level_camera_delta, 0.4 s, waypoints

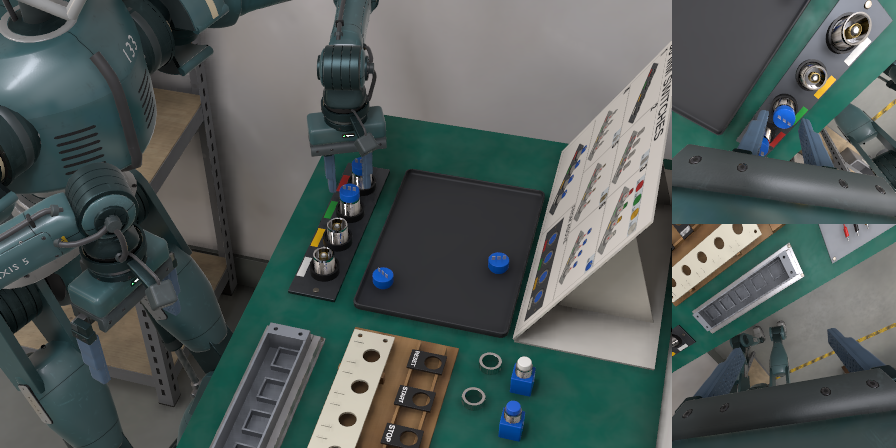R -270 954 839, 0 100 0, -57 0 -82, 110. L -30 1120 1287, 0 100 -1, -99 0 -12, 41. Base. Camera 1195, -3 68 73, 100 4 0

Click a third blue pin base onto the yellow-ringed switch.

R500500500 L607487437501451500500
